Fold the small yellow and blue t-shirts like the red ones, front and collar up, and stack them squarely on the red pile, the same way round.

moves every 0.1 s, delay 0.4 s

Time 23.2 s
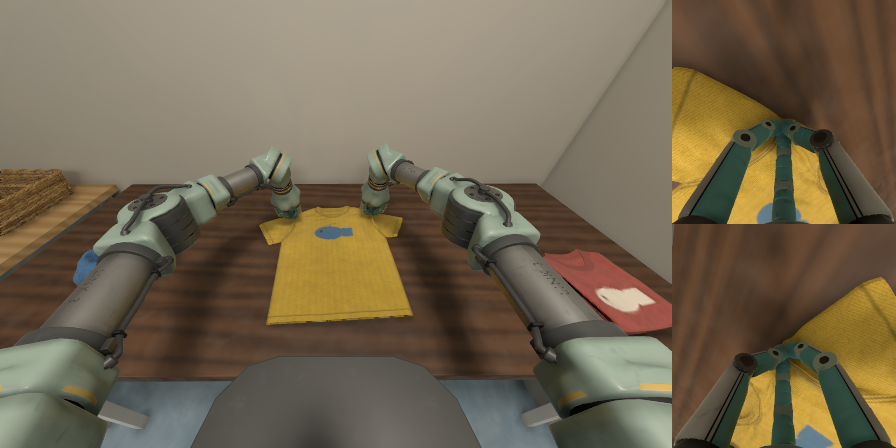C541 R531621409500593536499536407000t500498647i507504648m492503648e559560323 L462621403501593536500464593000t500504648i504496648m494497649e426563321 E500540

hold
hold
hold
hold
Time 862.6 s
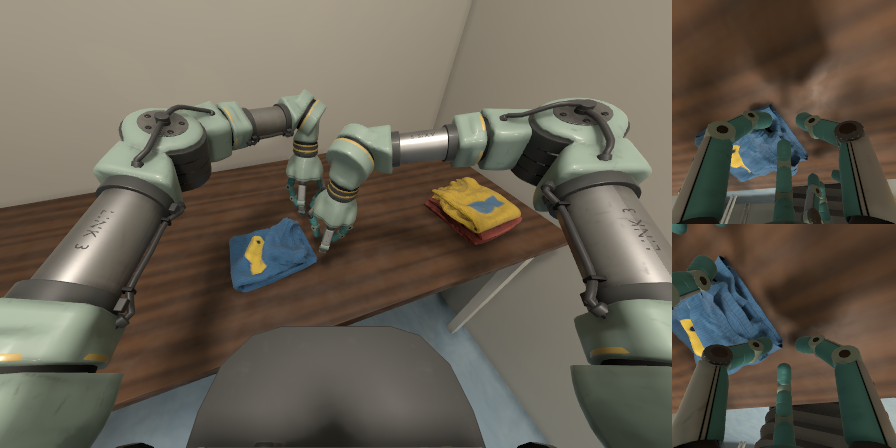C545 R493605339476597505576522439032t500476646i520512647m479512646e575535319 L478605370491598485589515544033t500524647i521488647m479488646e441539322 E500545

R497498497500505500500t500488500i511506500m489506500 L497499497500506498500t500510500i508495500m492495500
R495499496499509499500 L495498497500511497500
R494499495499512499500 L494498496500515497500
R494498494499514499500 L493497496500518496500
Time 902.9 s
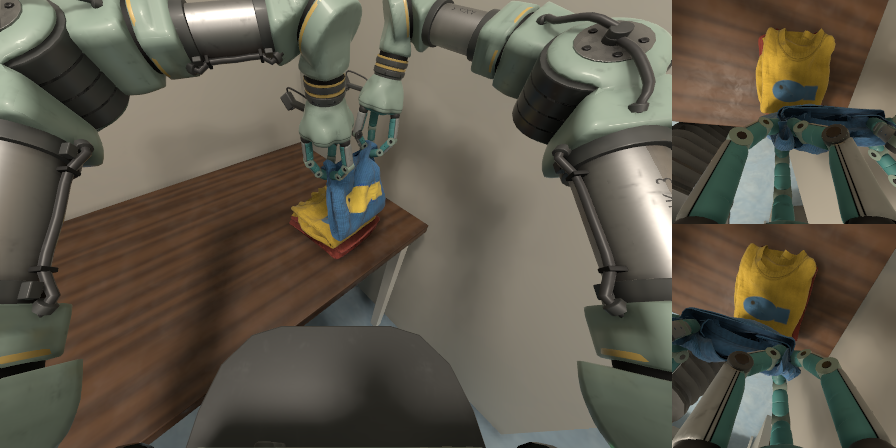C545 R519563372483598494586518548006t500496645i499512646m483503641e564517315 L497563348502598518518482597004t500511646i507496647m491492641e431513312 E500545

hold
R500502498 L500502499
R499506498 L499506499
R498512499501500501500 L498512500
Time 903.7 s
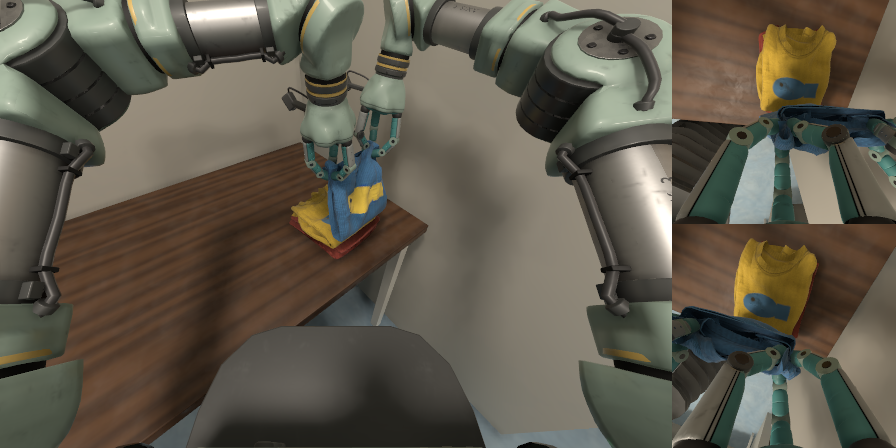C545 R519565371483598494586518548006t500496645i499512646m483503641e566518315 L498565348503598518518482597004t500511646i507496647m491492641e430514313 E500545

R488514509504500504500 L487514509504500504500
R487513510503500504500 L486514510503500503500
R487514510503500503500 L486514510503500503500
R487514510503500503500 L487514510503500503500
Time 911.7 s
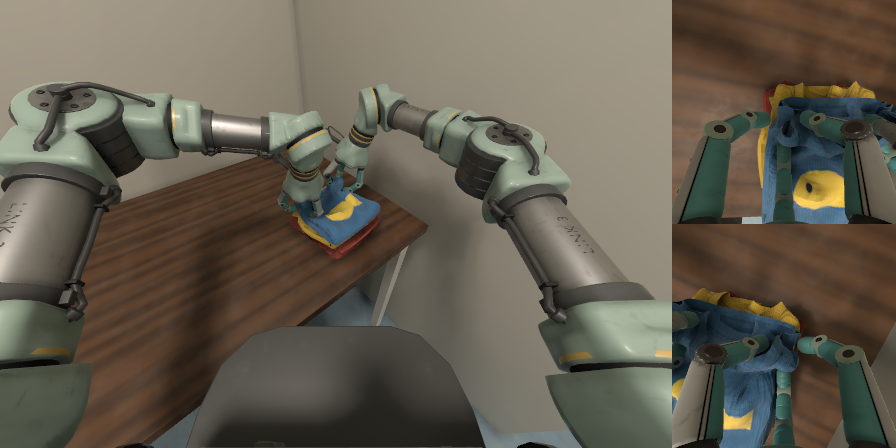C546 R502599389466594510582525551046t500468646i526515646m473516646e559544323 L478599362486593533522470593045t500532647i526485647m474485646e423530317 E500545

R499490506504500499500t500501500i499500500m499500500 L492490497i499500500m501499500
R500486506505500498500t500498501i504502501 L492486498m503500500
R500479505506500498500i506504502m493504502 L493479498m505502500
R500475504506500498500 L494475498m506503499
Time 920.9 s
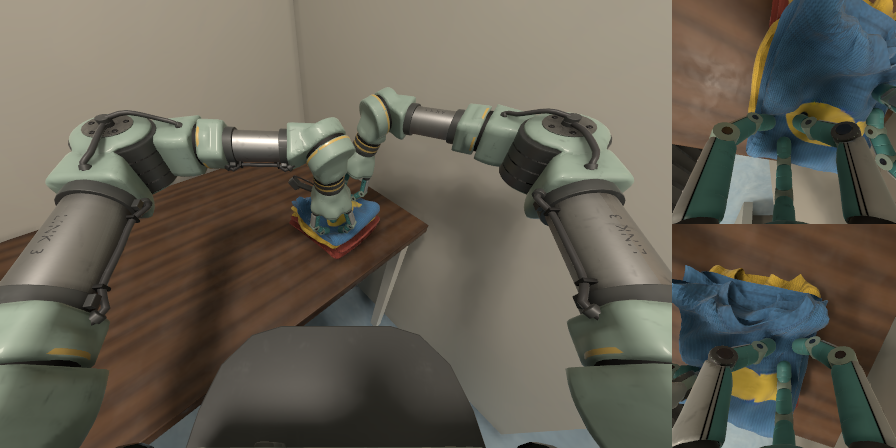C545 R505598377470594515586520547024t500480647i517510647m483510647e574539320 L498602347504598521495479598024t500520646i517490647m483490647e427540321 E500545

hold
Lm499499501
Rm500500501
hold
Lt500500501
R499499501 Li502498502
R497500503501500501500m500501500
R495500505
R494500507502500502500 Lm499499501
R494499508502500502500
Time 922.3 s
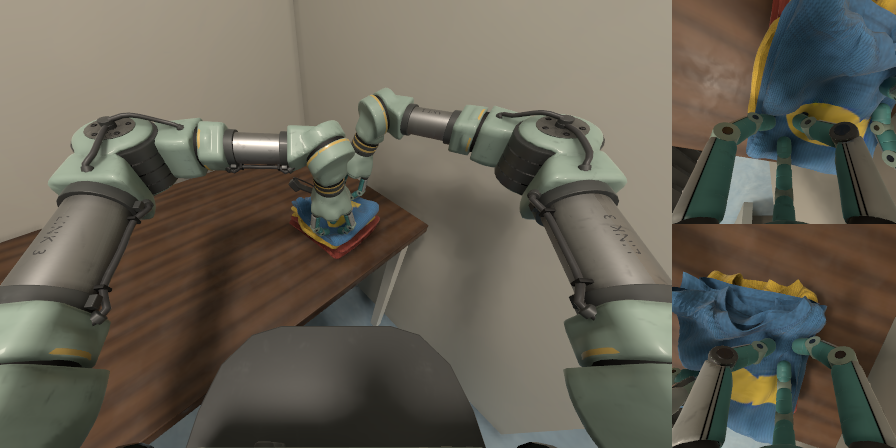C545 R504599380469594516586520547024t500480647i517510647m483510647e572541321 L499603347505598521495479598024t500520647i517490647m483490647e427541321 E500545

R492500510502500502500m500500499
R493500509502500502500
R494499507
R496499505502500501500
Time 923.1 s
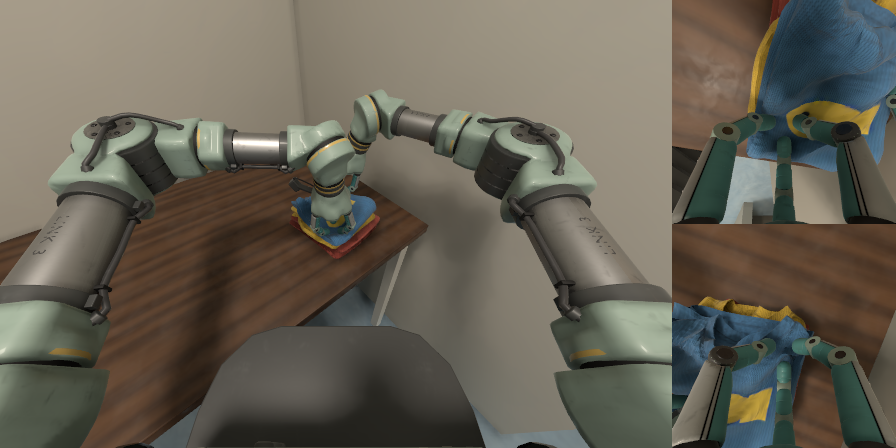C545 R499599387465592520585522548024t500480647i517510647m482510646e566543322 L499603347505598521495479598024t500520646i517490647m483490647e428541321 E500545

hold
Rm501499501 Lm498499501
Li502498502
hold
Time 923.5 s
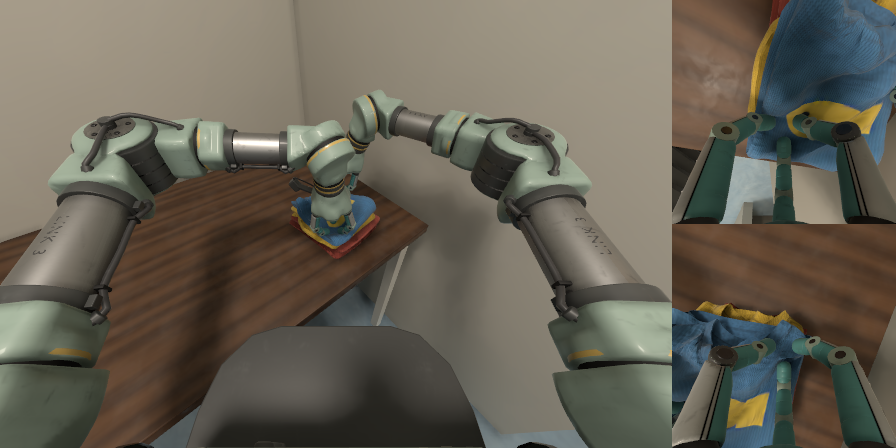C545 R498599388465591521585522549024t500480647i517510647m483510646e566544322 L499603347505598521495479598024t500520646i517490646m483490646e428541321 E500545

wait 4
Rm499500500
Li503499501
Rm499500499
R500497499
R500494499 Lm498498501
R499489500499500500500m499501500
R498486500
R496487505499500499500
R494491509499500498500m501500500
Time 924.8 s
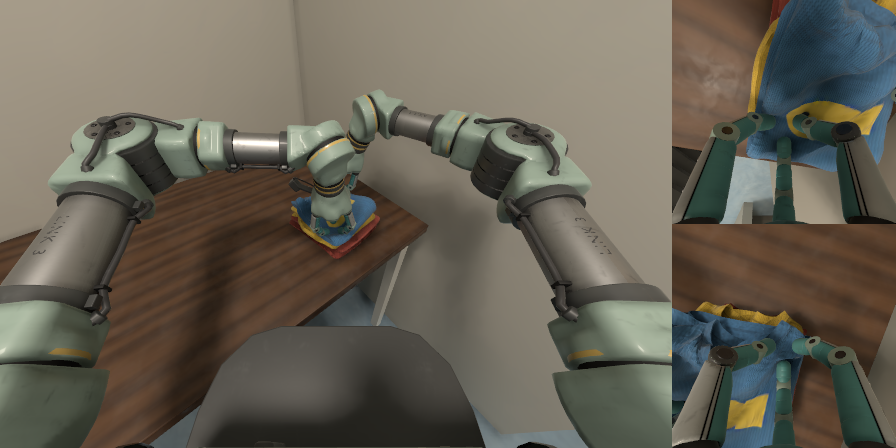C545 R498599388465591521585522549023t500480647i517510647m483510646e566543322 L499603347505598521495479598024t500520646i518490647m483490646e428541321 E500545

R492497511499500498500 Li502498500
R492503510499500498500
R495509506499500498500
R497513502499500499500
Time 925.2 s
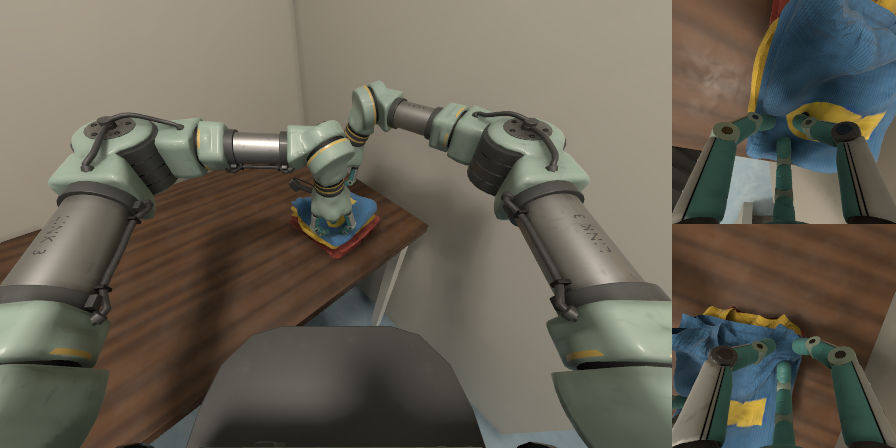C545 R497595390465592519585522548024t500480647i517510647m482510646e561541322 L499603347504598521495479598024t500520646i518490647m483490646e427541321 E500545

R499515500 Li502499501m500500501
R500514499 Lt500497499i497502499m505503498
R500511498 Lt500493498i492505497m509505496
R500507498500500499500m500500501 Lt500493497i492505496m509505495
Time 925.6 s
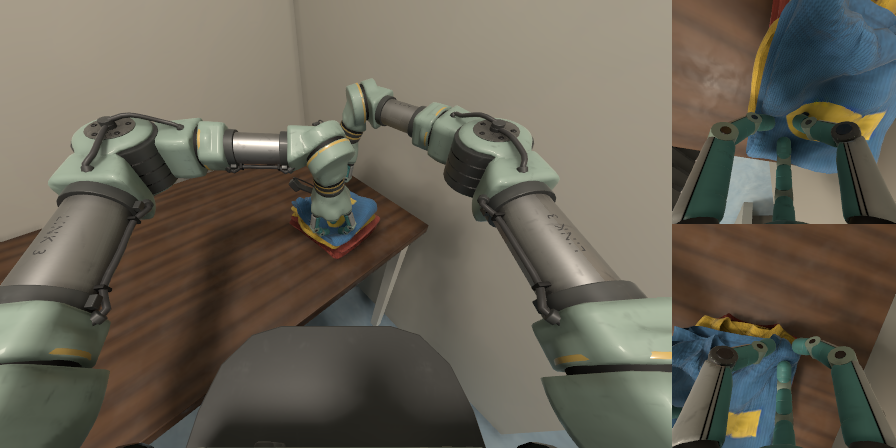C546 R495597393467593518585521548024t500480647i517510647m483510646e554543323 L499603347505598521495479598024t500520646i517490646m482490647e428541321 E500545

R500504498 Lt500496499i495502498m505503498
Lt500500501i500500501m500500501
Rm499501501 Lt500502501i502498502m498498502
Lt500502501m498498502
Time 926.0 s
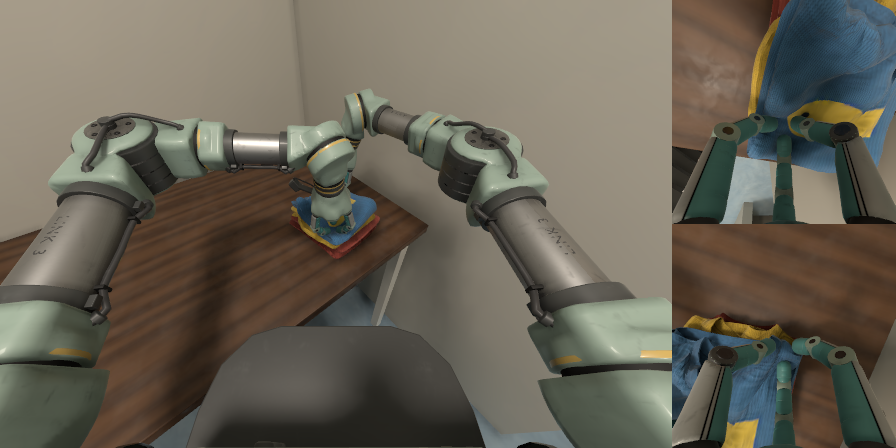C545 R495602393467593518585521548023t500480647i517510647m483510646e553546323 L499603347505598521495479598011t500515644i512494643m489494643e428541321 E500545

Li502499502
Li503498502m498499502
Lt500501501m498499501
R500497498 L500497499
R500495498m498501500 L500493499m498499501
R501491498m498502500 L500488499
R501487498501500501500 L500483499
R501483498 L500479499
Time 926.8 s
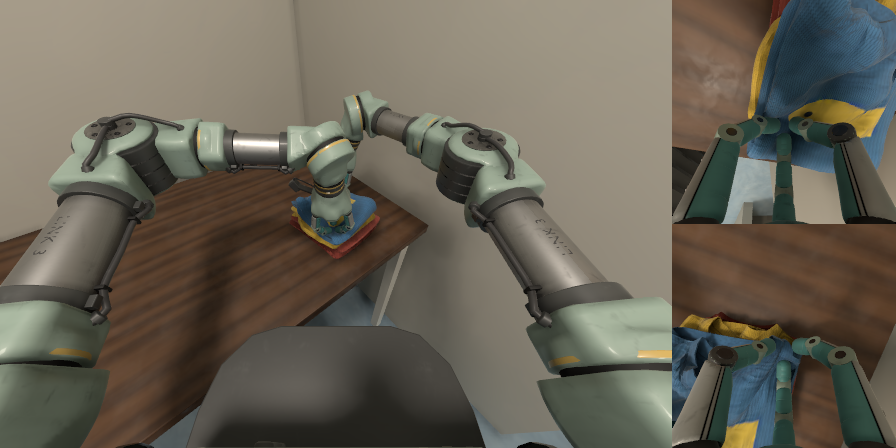C545 R495602393468593517585520548023t500480647i517510647m483509647e552546323 L499603347505598521495479598012t500515645i512493645m489494645e428541321 E500545

R501480497 L499476499
R502479497m501499500 L498475499t500502501i502499501m497498501
R503478496 L496476500500502501500t500504501i503498501m496497501
R506478494 L493479503500504502500
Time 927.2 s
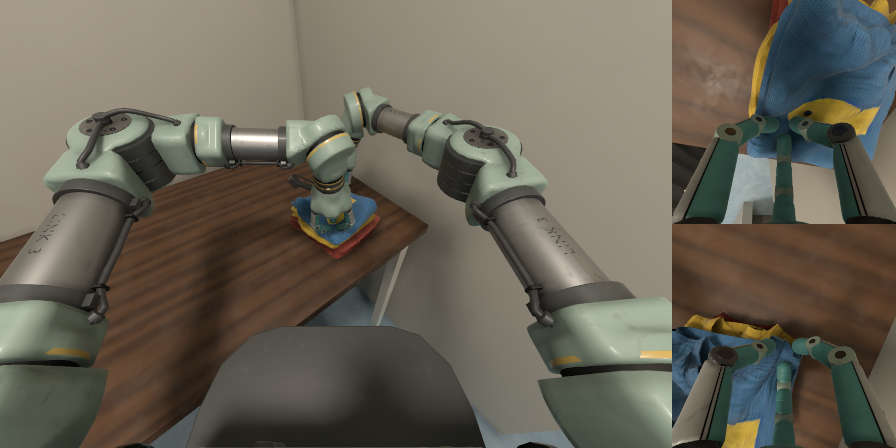C546 R495600393468593518585521548024t500480647i517510647m482511647e553544323 L498600347504598521495480598015t500516646i514492646m487493646e428537320 E500545

R509481491499500499500 L488484507500506504500t500502500i502499500
R511485489 L486489509500505504500
R511489489499500499500 L485493510500505504500
R510493491499500499500 L488495508
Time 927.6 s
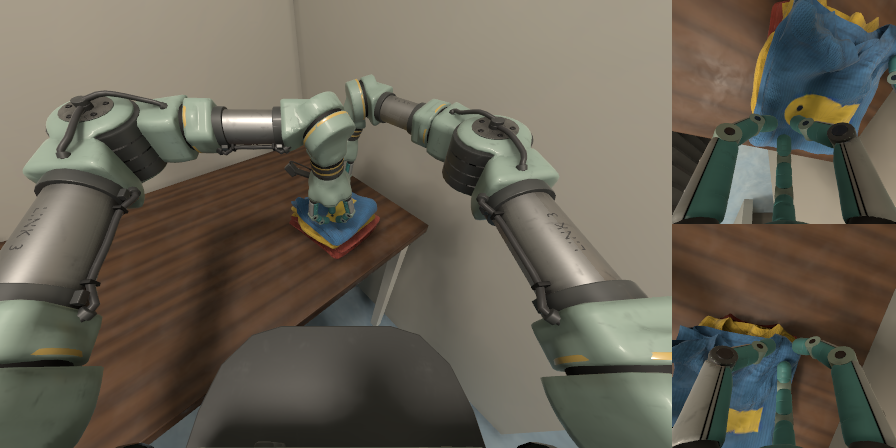C546 R495593392467593518585521548024t500480647i517510647m482510647e554540322 L498592348504598521496479598021t500519647i516491646m484491647e427532319 E500545

R507495493 L491497506500503502500
R504497495 L494498503
L497499501
hold
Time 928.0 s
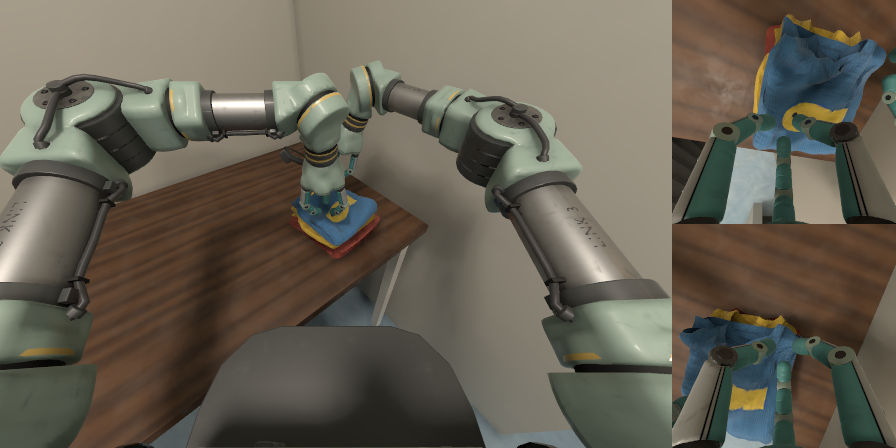C546 R499588389468593517585520548024t500480647i517510647m483510647e559536322 L493588351501598521503479598023t500520647i517490646m483490647e425529317 E500545

hold
hold
hold
hold
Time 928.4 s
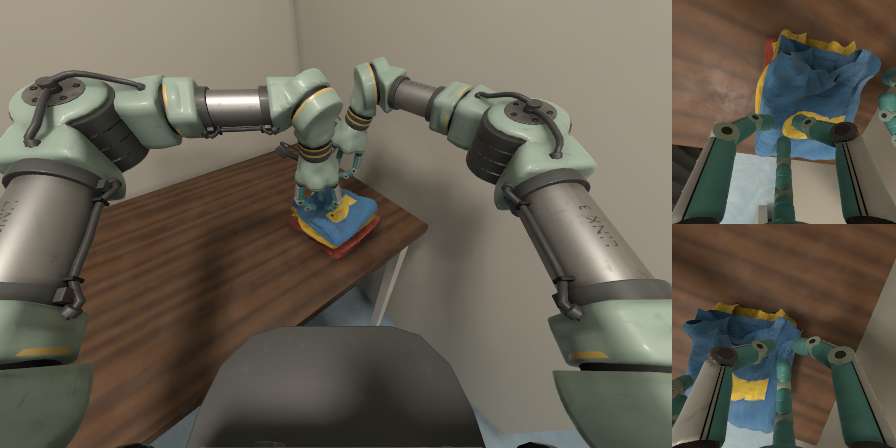C546 R500587388469594516586520548024t500480647i517510647m483510647e560536321 L491588352500598520505480598023t500520647i517490646m483490647e424529317 E500545

L501499498
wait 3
R504499495498501499500 L499499500500502501500
R507499491497502498500 L498499501500503502500
R511499486495503497500 L496499502501506504500
R514499482493504496500 L495499503501508505500
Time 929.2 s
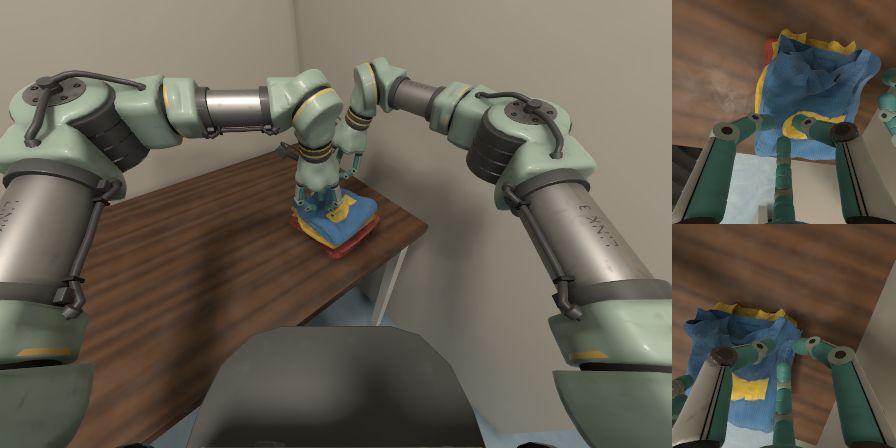C546 R500587388469594516586520548024t500480647i517510647m483510647e560536321 L491588352500598520505480598023t500520647i517490646m483490647e424529317 E500545

R516500479491505495500 L494499504501510506500
R517500478490505494500 L494499505501510507500
R518502477490506494500 L494500505502509507500
R518503476490507494500 L495501505502507506500
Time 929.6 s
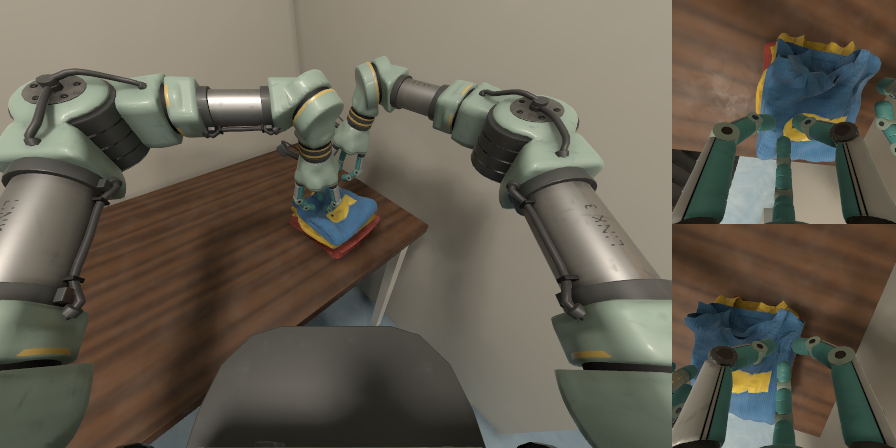C546 R503588385472595512588520544024t500480647i517510647m483510647e563534321 L490588353498598521512479597023t500520647i517490646m483490647e425528317 E500545

R518505476491507494500 L496503505503504505500
R517506477491507494500 L498505505503502504500
R514507479492507494500 L499506504503500503500
R512507482493506495500 L499506503502500503500
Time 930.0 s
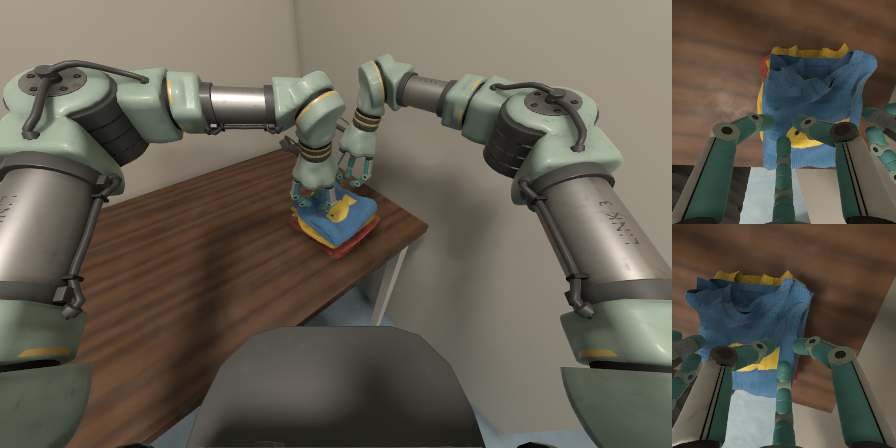C546 R510589377479598503592518535024t500480647i517510647m483510647e566532320 L488589355493597523524479595023t500520647i517490646m483490647e426526317 E500545

R509506486495504496500 L499505502502500502500
R506505489497503497500 L500503501
hold
R501500496499501499500 L500500500
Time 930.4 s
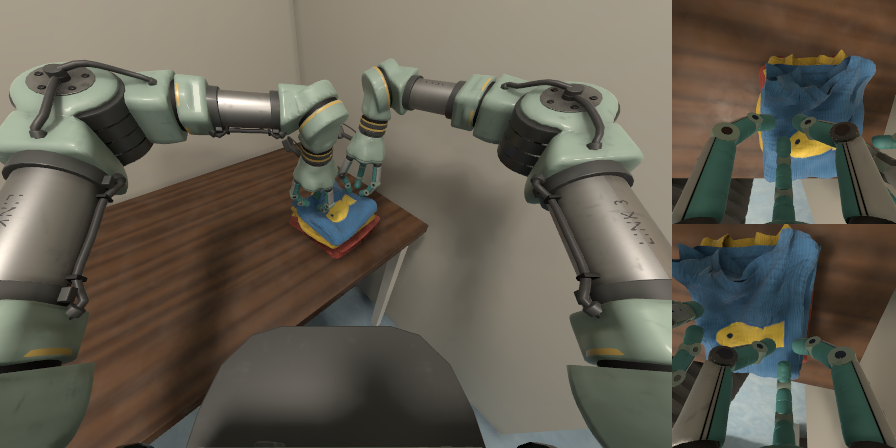C546 R515591370486599495595515526024t500480647i517510647m483510647e569531319 L487591357489596526527477594023t500520647i517490646m483490647e428526317 E500545

hold
hold
R500499498
hold
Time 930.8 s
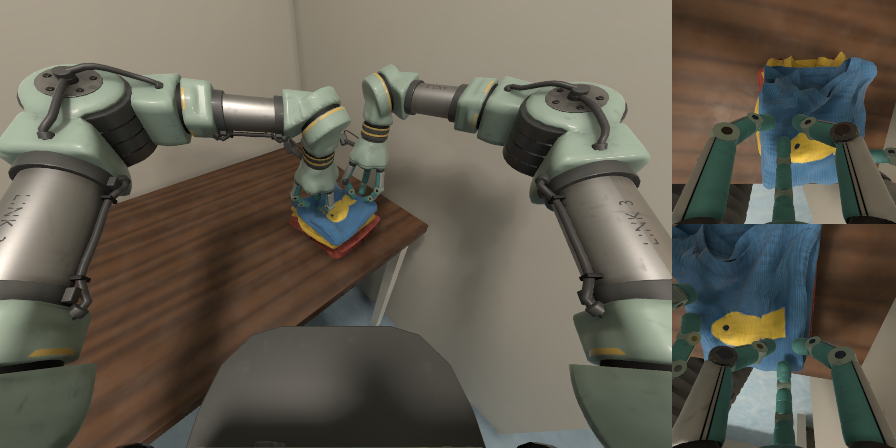C546 R517593368488599492596513523024t500480647i517510647m483510647e570531319 L487592358488595527527477593023t500520647i517490646m483490647e429526317 E500545

hold
R500502499 L500500499
R500505499 L500502499
R500509499 L500505499
R500512498 L500507499
R500514498 L500508499
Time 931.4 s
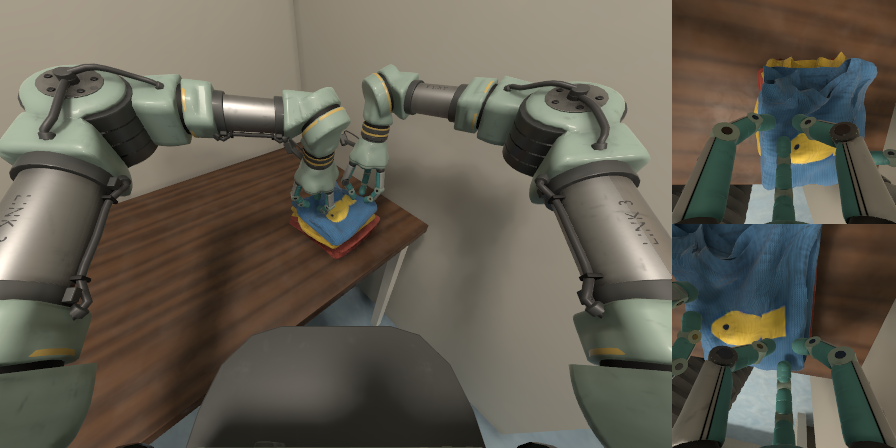C546 R517593367488599492596513523024t500480647i517510647m483510647e570531319 L487592358488595527527477593023t500520647i517490646m483490647e429527317 E500545

R500515499 L500509499
R500514499 L501508499
R500513499 L501507499
R500509499 L500505499
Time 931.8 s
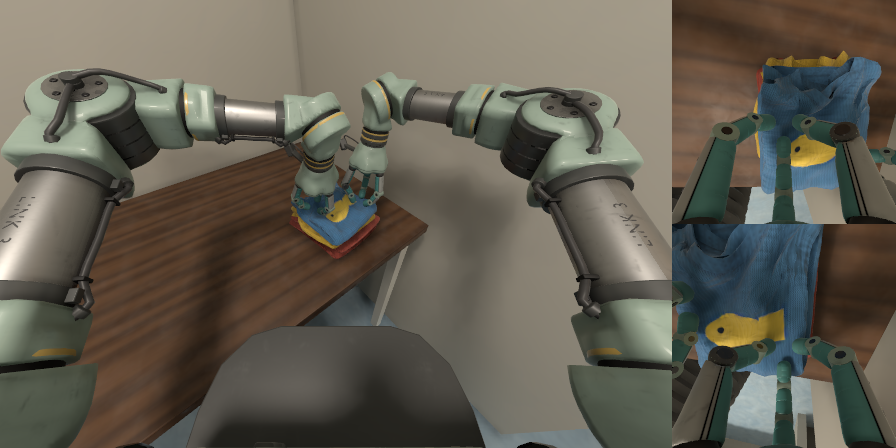C546 R517597367488599492596513523024t500480647i517510647m483510647e571533319 L487595358488595527527477593023t500520647i517490646m483490647e429528318 E500545

R500507498 L500504499
hold
R500502498t500499500i501500500
hold
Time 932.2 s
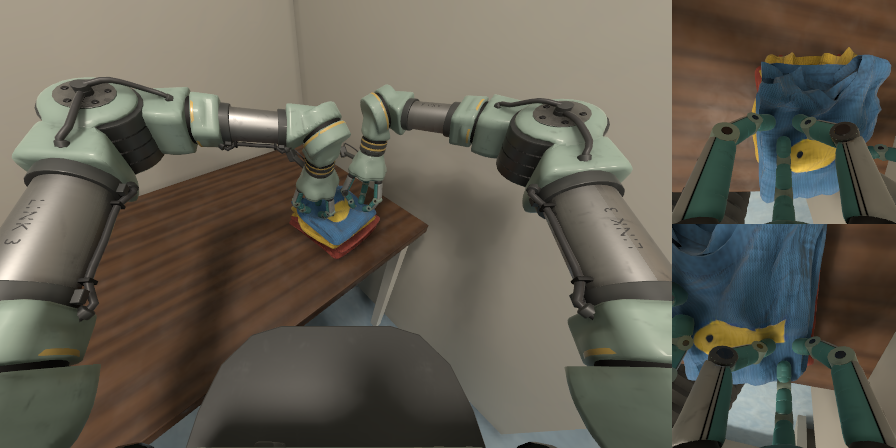C546 R517602368488599492596513523024t500480647i517510647m483510647e571536320 L487598358488595527527477593023t500520647i517490646m483490647e429530319 E500545

hold
L498499500
L496499501501500501500
L492499503
L490499504501500501500
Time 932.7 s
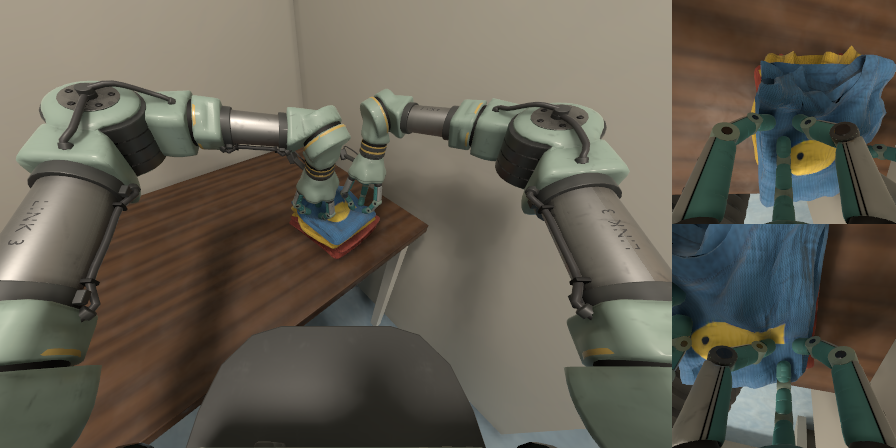C545 R517603368488599492596513523024t500480646i517510646m483510646e571537320 L487598358488595527527477593023t500520647i517490646m483490647e429531319 E500545

L489499505501500501500
Rt500499501m500501501 L488500506502500502500
L488500506
Ri501501501 L487500506
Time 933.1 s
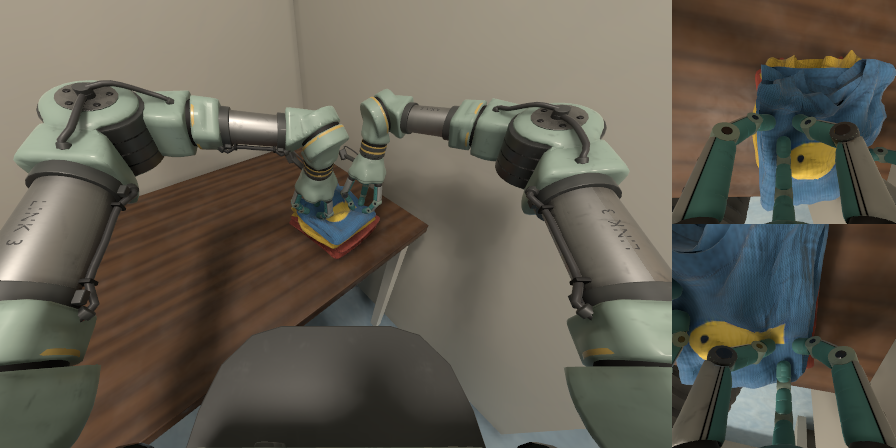C545 R517603368488599492596513523024t500480646i517510646m483510646e571537320 L485598360487595528527476593023t500520647i517490646m483490647e428530319 E500545

L488500505501500501500m500500499
Rm499501500 L489500505
Ri500501500 L492499503501500501500
Rm499502500 L495499502501500501500
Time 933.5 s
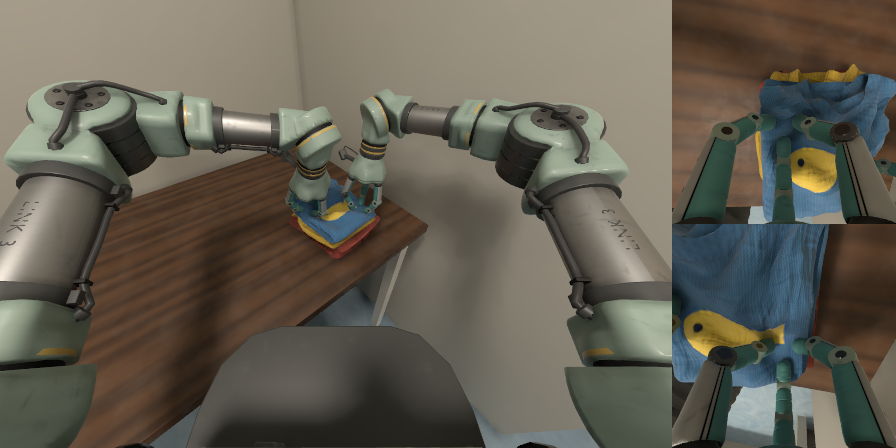C545 R517603368488599492596513523024t500480647i517510646m483510647e571537320 L482599362486594529528475593024t500520647i517490646m483490647e426530318 E500545

L497499501m501501500
hold
Rt500500499
hold
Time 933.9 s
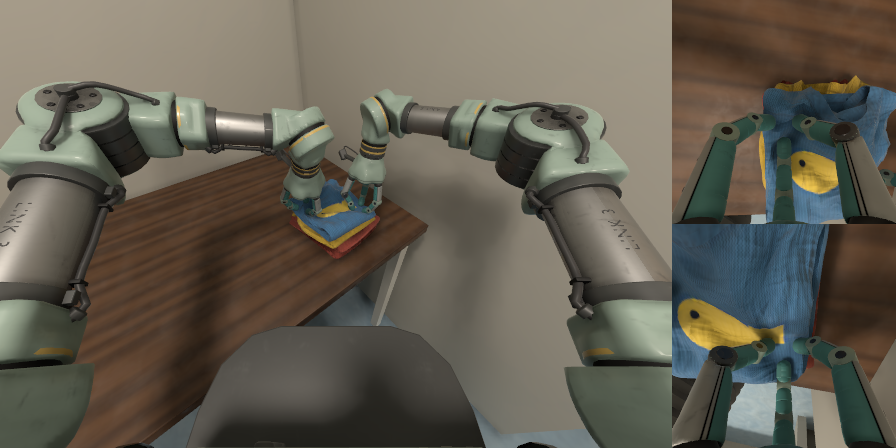C545 R517603368488599492596513523024t500480647i517510647m483510646e571537320 L478599363485594530528475593024t500520647i517490646m482490646e424530318 E500545

Ri501500500m499501501
Lm502500499
Rt500500501
Lm503499499
hold
Lm502499500
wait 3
Lm502500500
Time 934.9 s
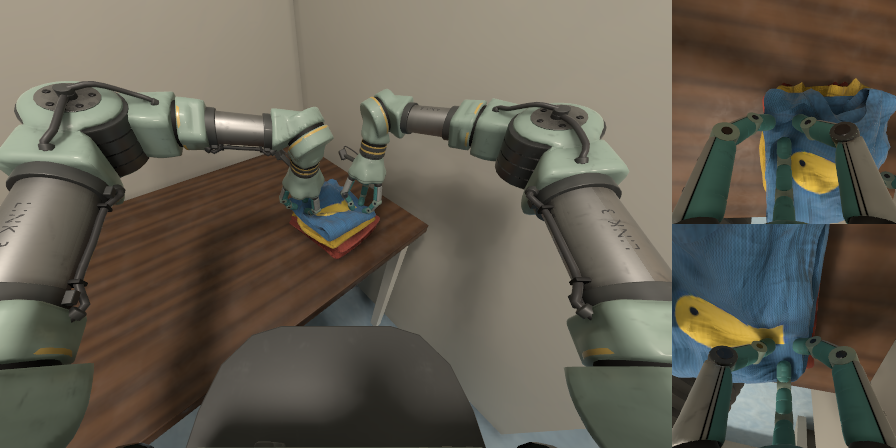C545 R517603368488599492596513523024t500480647i517510647m483510647e571537320 L478599364484594531528474593023t500520647i517490646m483490647e424530318 E500545

hold
Rm498502501
hold
Ri500500501
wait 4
Ri500500499
hold
hold
Ri501500500m499501500
hold
Rt500500499
hold
Ri501500501
Lm501500499
Rt500501500i498499499m502499499
Rt500504498i493496496m507496497
Rt500508497i489494494m511494495
Ri491495496 L500499498m501499500
Rm505498498 L502499497
Rt500500501i500500501m500500501 L504498496
Rt500498501i503502502m497502502 L506496496499500498500
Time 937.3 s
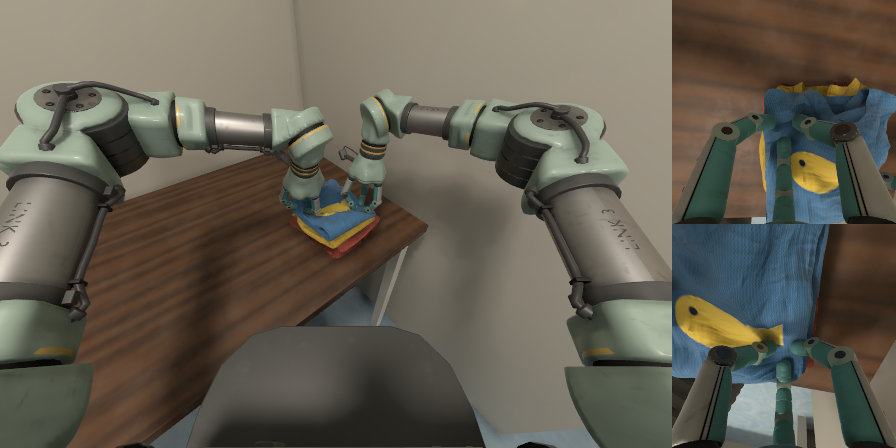C545 R517603368488599492596513523013t500484644i512507643m488506644e571537320 L478599364484594531528474593023t500520647i517490646m483490646e424530318 E500545

Rt500497502i503502503m496502503 L506492496498500497500
Ri503502503 L503487497497500497500
Rt500498502i503502502m497502502 L500484499497500497500m499500500
L496486503497500496500
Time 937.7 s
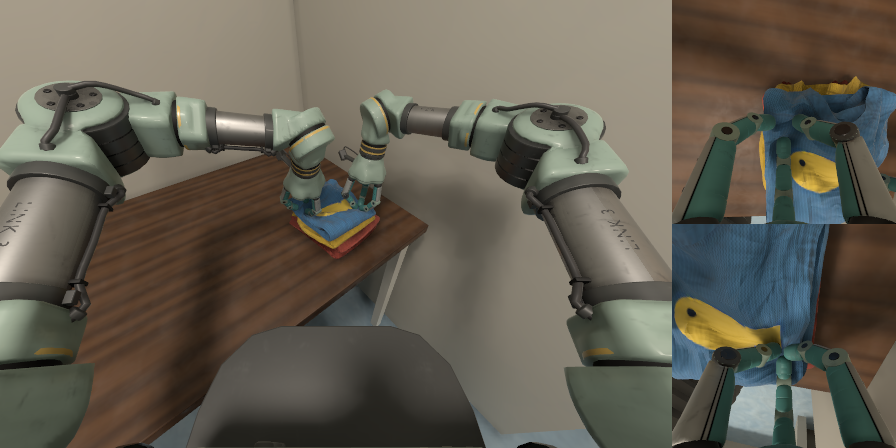C546 R517603367488599492596513523006t500487644i508505643m492505643e571537320 L479599363485594530528475593023t500520647i517490646m483490646e424530318 E500545

Ri502501501 L492490506496500495500
Rm498501502 L488495509496500495500
L487498511496500496500
L488503510496500496500
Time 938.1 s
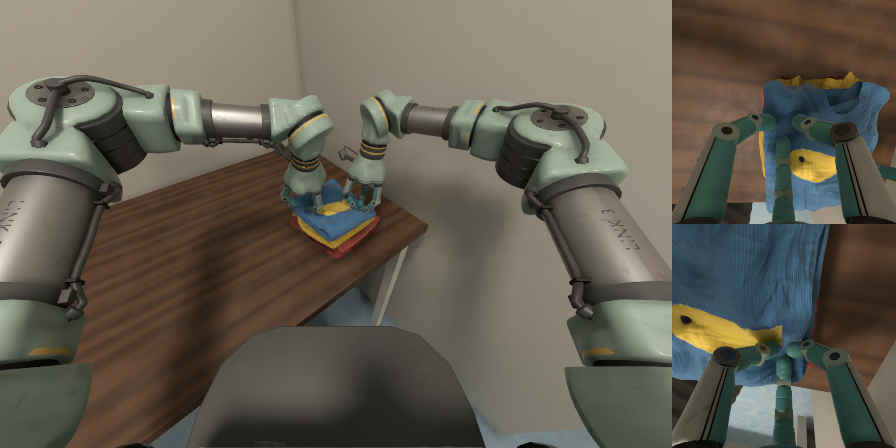C546 R517603368488599492596513523011t500485645i511506645m489506644e571537320 L479595363488596527527477594024t500520647i517490646m483489646e423529317 E500545

L490506508496500496500
L493511505497500497500
L496514502498500498500
L499515500499500498500
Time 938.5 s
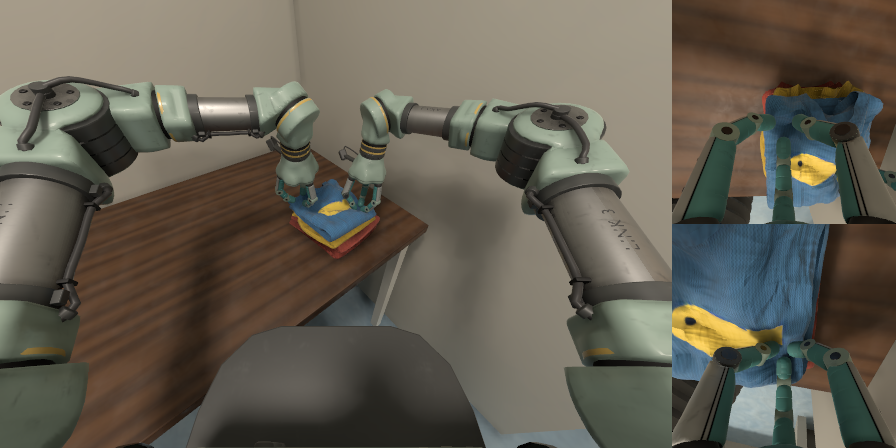C546 R517603368488599492596513523011t500485646i511507645m489506645e571537320 L476594366494597522526480595024t500520647i517490646m483489646e420530316 E500545

L499513499
L500510499
L500506499
L500504499m500501501
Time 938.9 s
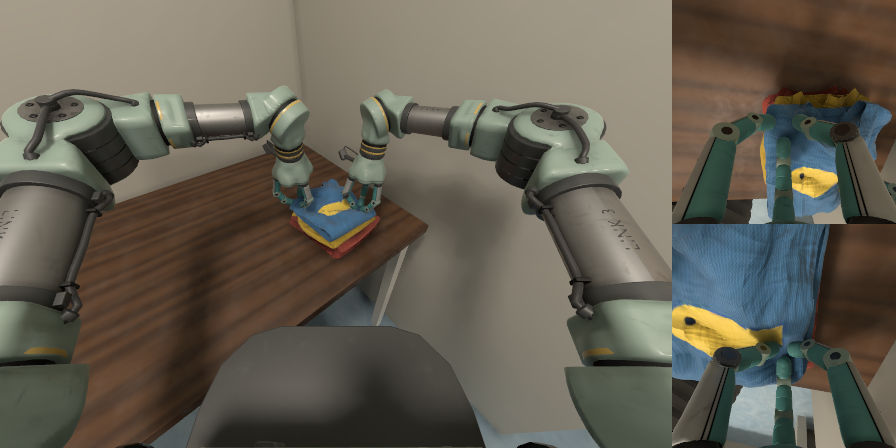C546 R517603368488599492596513523011t500485646i511507645m489506646e571537320 L474599368497598519525482595024t500520647i517490646m483489646e418534317 E500545

hold
Lm499500501
hold
hold
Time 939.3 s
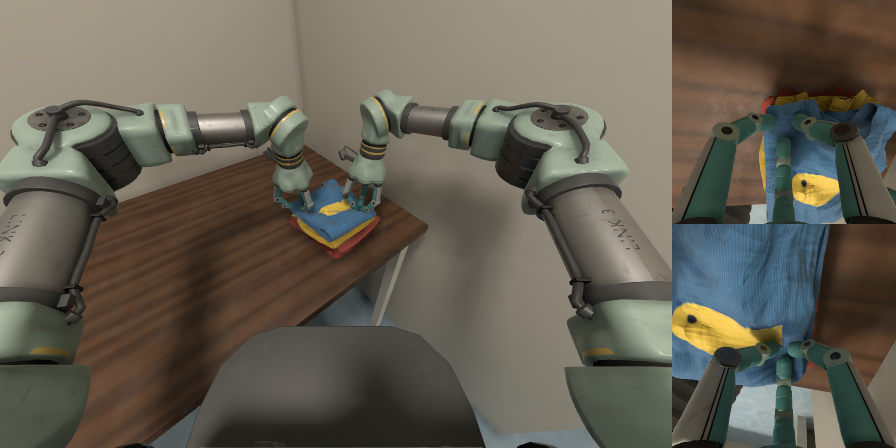C546 R517603368488599492596513523011t500485646i511507645m489506646e571537320 L474602368498598519525482595023t500520647i517490646m483490646e417536317 E500545

hold
Lm498499501
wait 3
R500494499 L500495499m498499501
R500489499 L500490499
R500481499 L500483498
R500476500 L499478498501500501500
R500471501503499501500 L499474498m499499500
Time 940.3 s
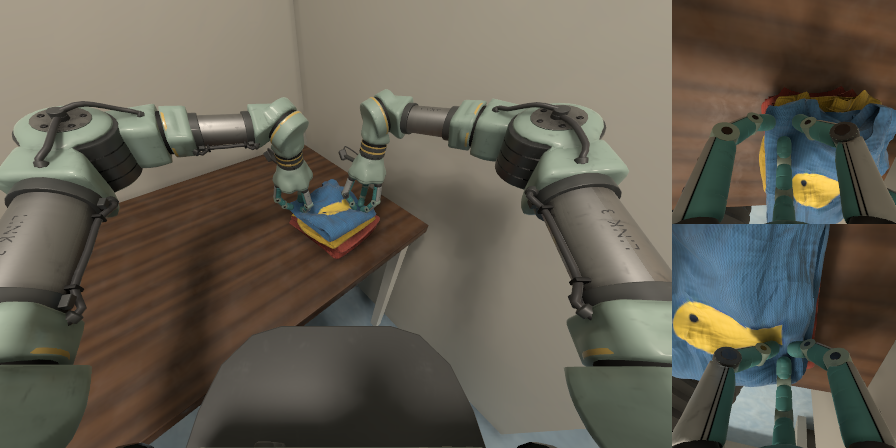C546 R517603368488599492596513523011t500485646i511507645m489506646e571537320 L474602368498598519525482595023t500520647i517490646m483490647e417536317 E500545

R499469503505499503500 L497473498501500502500m500500499
R495471508508498505500t500495500i505503501m495503500 L495475497501500502500m501500499
R491474514509497506500 L493478497502500502500
R488478518510497506500t500497501 L491481497
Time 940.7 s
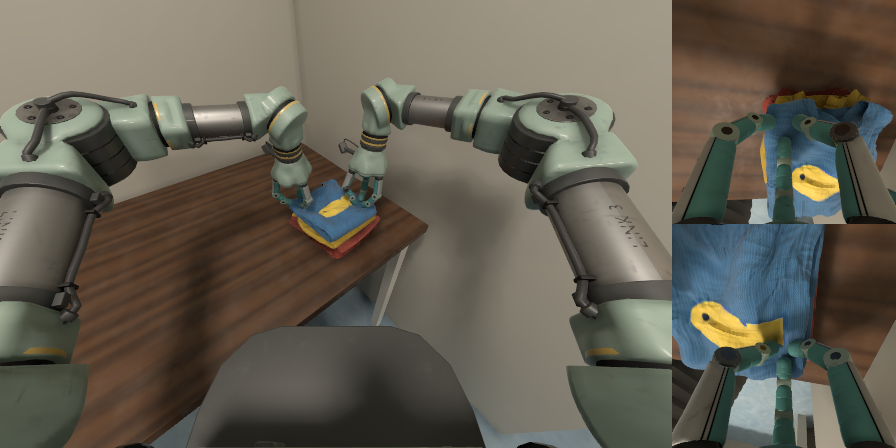C546 R517596368488599492596513523013t500485646i512507646m488507646e571533319 L473596368497598519525482595024t500520647i517490646m482490647e417532316 E500545

R486480520509497505500 L489484498502500501500
R485482521509497505500 L489485498501500501500
R485483521508498505500 L489486498501500502500
R486486519507498504500 L490488497
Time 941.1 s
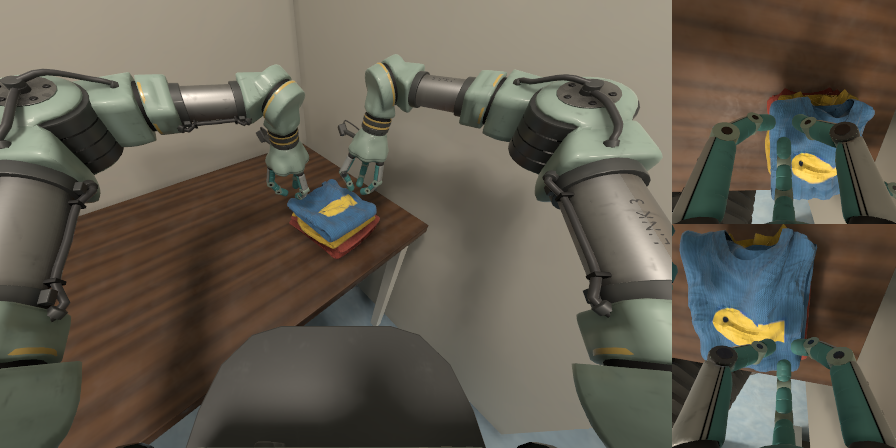C545 R514587373482598502595517527023t500480646i516510646m484509646e571529318 L471588367495598521525481595024t500520647i517490646m482490646e416527314 E500545

R488488517506498503500 L491489497501500501500
R491490512505499503500 L494491498
R494492508 L496494498
R497495504502500501500 L498496499
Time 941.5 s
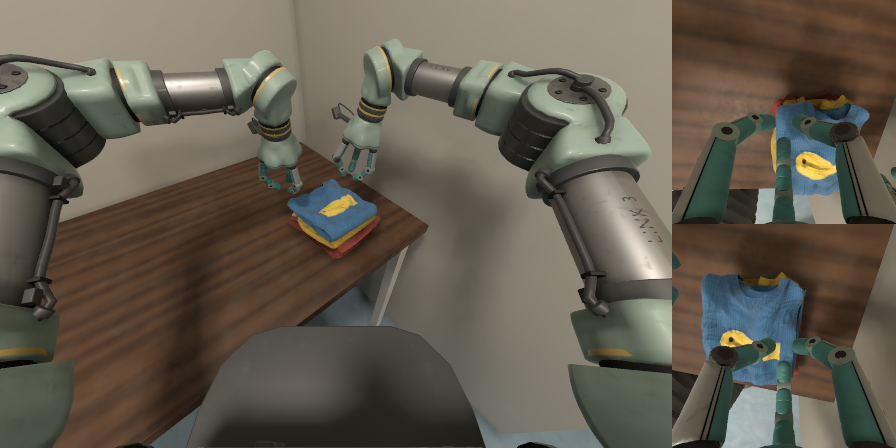C546 R509582380477597509593519531024t500480647i517510647m483510646e568529319 L468584367494597522526480595024t500520647i517490646m482490646e415525313 E500545

hold
L500498499
hold
hold
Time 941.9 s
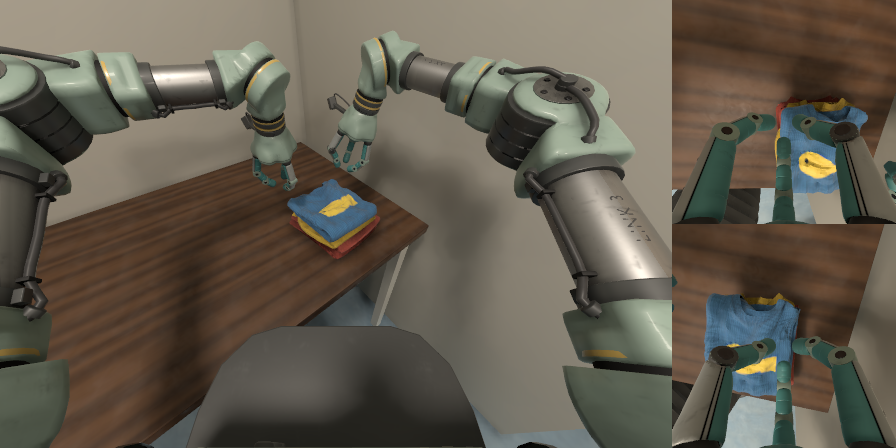C546 R506579385474596514592520533024t500480647i517510647m483510646e563529319 L466581367493597523526480594024t500520647i517490646m482490646e413523311 E500545

hold
hold
R501499498
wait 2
R501493496499501500500t500492499i507504500m493504500 L496494495500501500500t500509500i508496500m493496500
R500487494499502499500t500483499i514508500m486508500 L491489490500503499500t500517500i515492500m486492500
R498480490498503498500t500477500i521512500m480512500 L483483482500505499500t500523500i521488500m480489500
R496478485498504498500t500475500i523513500m477513500 L477481475500506498500t500525500i523487500m477487500
